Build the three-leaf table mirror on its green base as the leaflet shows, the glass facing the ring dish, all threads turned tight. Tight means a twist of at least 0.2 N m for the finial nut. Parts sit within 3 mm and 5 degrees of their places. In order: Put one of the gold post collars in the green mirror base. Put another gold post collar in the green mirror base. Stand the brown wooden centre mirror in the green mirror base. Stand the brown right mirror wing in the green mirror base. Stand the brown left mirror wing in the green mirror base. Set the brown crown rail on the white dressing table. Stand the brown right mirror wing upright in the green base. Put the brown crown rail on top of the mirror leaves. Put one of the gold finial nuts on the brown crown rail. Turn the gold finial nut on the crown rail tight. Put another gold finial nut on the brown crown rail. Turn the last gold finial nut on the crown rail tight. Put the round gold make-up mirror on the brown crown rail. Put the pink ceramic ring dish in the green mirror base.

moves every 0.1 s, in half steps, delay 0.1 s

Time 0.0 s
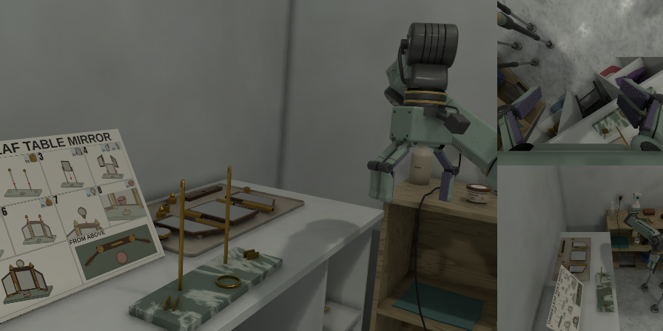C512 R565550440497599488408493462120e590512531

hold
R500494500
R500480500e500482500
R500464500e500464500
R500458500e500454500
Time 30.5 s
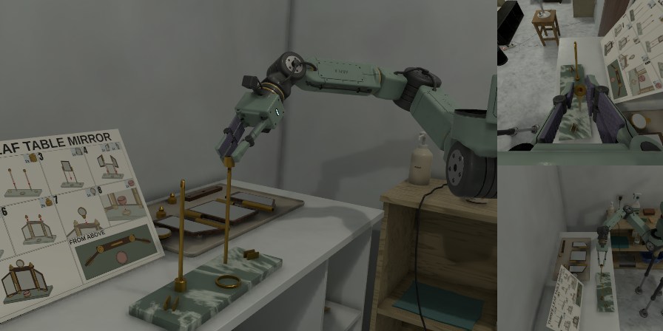C512 R490544489456564437419502558021e601512560

R496512502495500493500
R496510502
R499510501
R499510501502500504500
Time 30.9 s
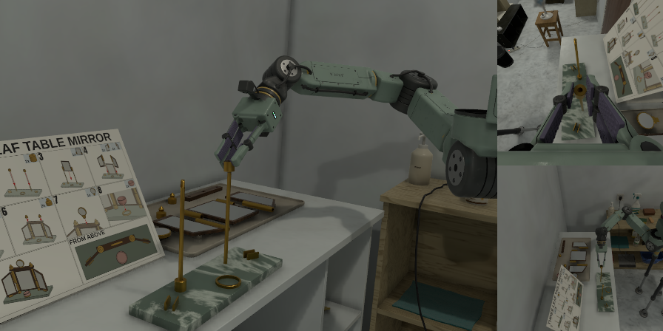C512 R490546489459564435419506558021e600514560

R500510500503500505500
R501508499505500507500
R501506499505500507500
hold
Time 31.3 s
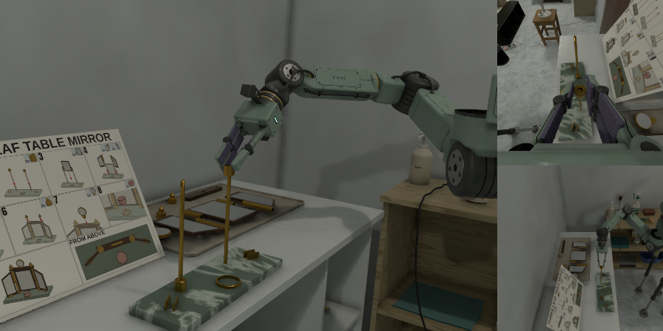C512 R490548489456564437418501558021e601514560

R500500500
hold
hold
R500520500
R500544500
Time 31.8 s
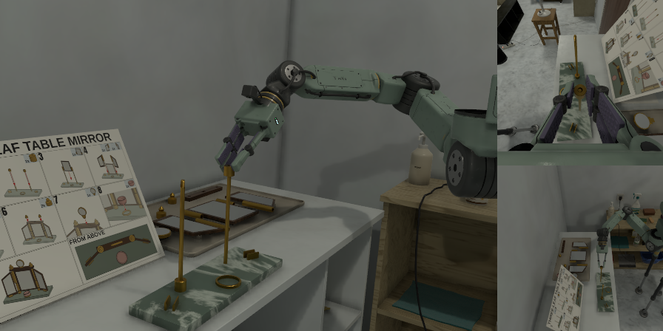C512 R490549489456564437418500558021e601514560

R500572500
R500590500
R500600500
R500604500
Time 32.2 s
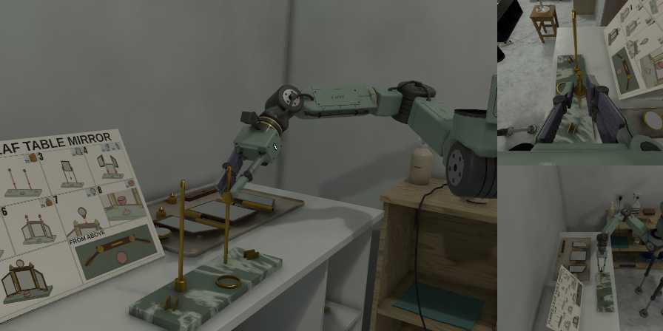C512 R490567489456564437418501558021e600522563

R500604500e488532505
R500602500503502500500e486532504
R499590501e490534505
R499574501e487530502
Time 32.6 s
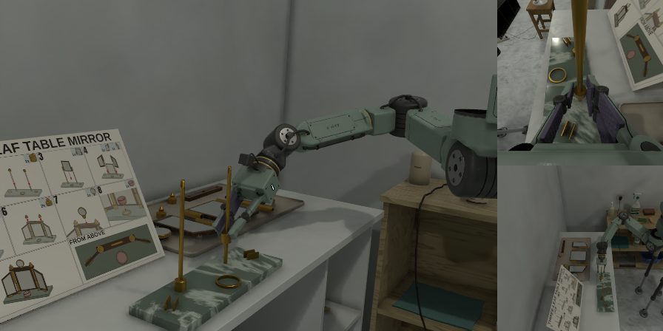C512 R490587489455564438419500558021e598530564

R500548500500500500500e493520502
R500528500
hold
hold
